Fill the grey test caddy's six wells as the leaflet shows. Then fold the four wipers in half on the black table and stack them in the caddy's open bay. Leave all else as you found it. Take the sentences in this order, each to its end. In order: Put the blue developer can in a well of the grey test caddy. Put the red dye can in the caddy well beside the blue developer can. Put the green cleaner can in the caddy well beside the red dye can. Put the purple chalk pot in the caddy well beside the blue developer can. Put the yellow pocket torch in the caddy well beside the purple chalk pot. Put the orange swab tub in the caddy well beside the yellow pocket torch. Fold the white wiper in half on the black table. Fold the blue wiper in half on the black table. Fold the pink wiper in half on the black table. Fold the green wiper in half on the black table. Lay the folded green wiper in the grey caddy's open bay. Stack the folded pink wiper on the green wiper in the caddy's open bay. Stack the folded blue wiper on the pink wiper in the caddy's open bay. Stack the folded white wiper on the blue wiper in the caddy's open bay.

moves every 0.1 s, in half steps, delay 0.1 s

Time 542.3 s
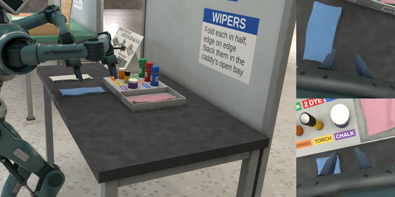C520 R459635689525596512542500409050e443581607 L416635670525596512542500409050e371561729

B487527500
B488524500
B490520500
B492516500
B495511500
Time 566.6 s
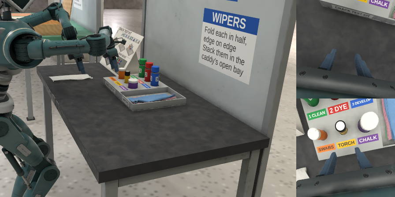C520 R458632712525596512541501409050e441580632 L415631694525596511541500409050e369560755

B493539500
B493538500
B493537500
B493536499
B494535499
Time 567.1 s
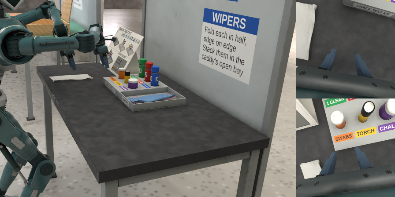C520 R444632728525596512541501409050e427580648 L401631709525596511541500409050e355560770

B494534500
B494532500
B494530500
B495528500
B496526500
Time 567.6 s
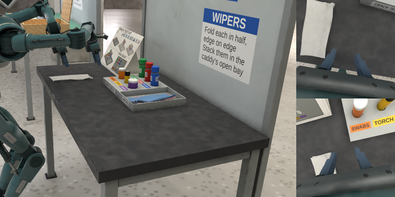C520 R432632740525596512541501409050e415580660 L389631722525596511541500409050e343560783

B496524499
B496522499
B496520500
B497517500
B497515500
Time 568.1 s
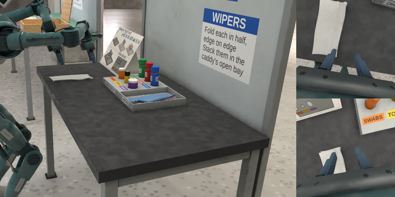C520 R424632750525596512541501409050e407580669 L381631731525596511541500409050e335560792

B498512500
B498509500
B499507500
B499504500
hold
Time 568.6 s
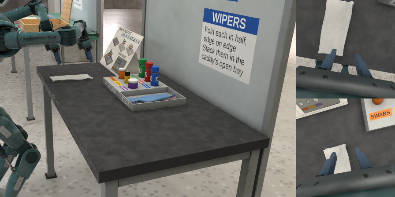C520 R420632753525596512541501409050e404580672 L377631735525596511541500409050e332560795

hold
hold
hold
R500502500500500500492 L500502500500500500492
R500508500 L500508500
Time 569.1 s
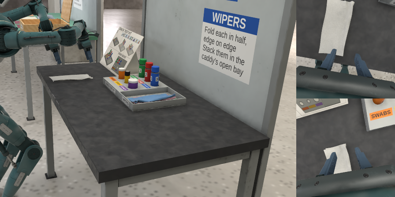C520 R420632754525596512541501409049e404580672 L377631735525596511541500409050e332560795

R498516501 L498516501
R497528503 L496528502
R495538504 L497538503
R495546504 L497544503
R495548504500498500500 L494548502500498500500
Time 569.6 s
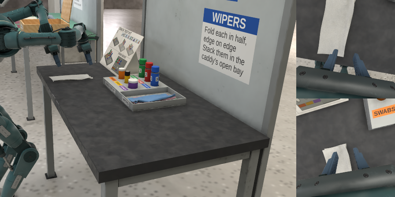C520 R419637754525596512541500409042e404583673 L376637735525596511541500409042e333562795

R495550504 L494548502
R495548504 L497550503
R497550503 L497550503
R497550503499500498500 L496548502
R498546501 L498546501
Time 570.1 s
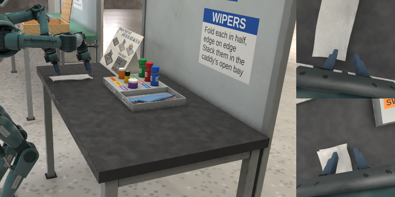C520 R418652755525596512542500409042e404590675 L375651736525596512542500409042e336570794

R500542500 L500542500
R500530500 L500530500
R500520500 L500520500
R500510500 L500510500
hold
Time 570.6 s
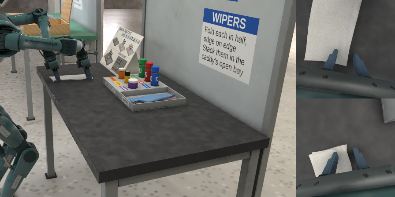C520 R418660755525596511542500409042e404594675 L375660736525596512542500409042e337574794

hold
R499502503500500500496 L499502503500500500496
R499502503498500501492 L499502503500500500492
R499502503 L499502503
R499502503500500500496 L499502503498500501496
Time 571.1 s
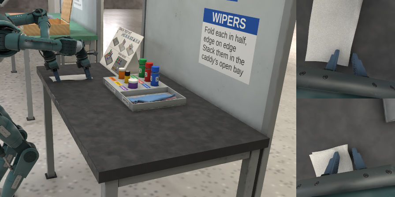C520 R417661756525596511542500409034e404594676 L375660737525596512542500409034e337574794

L500502504
R499502503500500500496 L500502504500500500496
L498502505
R499502503498500501496 L498502505500500500496
hold
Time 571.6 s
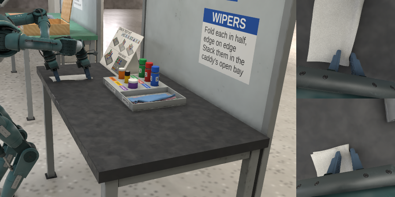C520 R417661756525596512542500409026e404594676 L374660737525596512542500409026e336574795

R499502503500500500496 L500502504500500500496
R498502505 L498502505
R499502503500500500496 L498502505500500500496
R499502503
R499502503500500500493 L500502504500500500493
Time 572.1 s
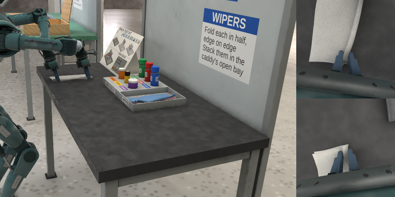C520 R417661757525596511542500409014e404594677 L374660739525596512542500409014e336574796

R498502505500500500493 L499502507500500500493
R499504507 L497502510
R499504507 L497502508
hold
L500504504
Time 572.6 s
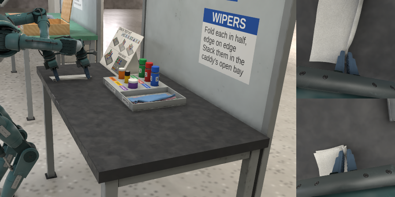C520 R416660758526596511542499409009e404594679 L373660739526596511541500409007e335574797

hold
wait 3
R500496504 L498496505
R498488505 L499488507
R497476508 L499476507
R497464508 L496464506500500500495
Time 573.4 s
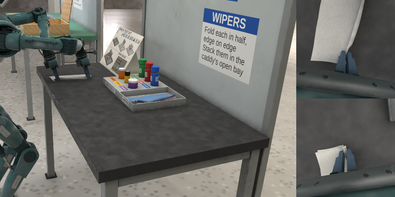C520 R416658759525596511542500409004e404593679 L373657741525596512542500409004e335572798

R497458508500500500495 L494458507
R495456509 L496456510
R496454510 L497454510
R497454508 L497454508
R497454508 L497456508
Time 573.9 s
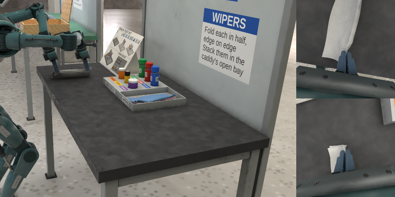C520 R415646761525596511542500409003e404587681 L372645743525596511542500409002e331565801

R495454509 L497454508
R496454510 L496454510e482470509
R497454510 L497454508
R497454508 L497456508
R497456508 L497456508
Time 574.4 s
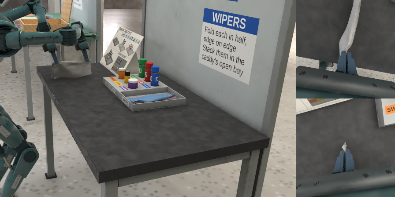C520 R414633764525596511542500409003e403581683 L371633745525596511542500409002e326558804

R497454508 L497454510
R497454508 L497456510
R497454508 L495456509
R496456510 L497454508
R495454509 L497454510
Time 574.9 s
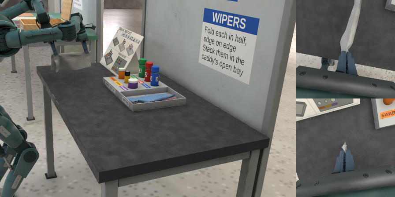C520 R413621766525596511541500409003e402575686 L370620748525596511541500409002e322553807

R497456508 L497456508
R499458507 L497458508
R497462508 L497462508
R498470505 L498472505
R500482504 L499482503500502500500
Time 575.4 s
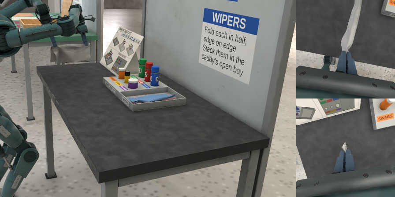C520 R412610768526596511541499409003e400570688 L369610750525596511541500409002e318549808

R499492503 L501490502
hold
hold
hold
hold
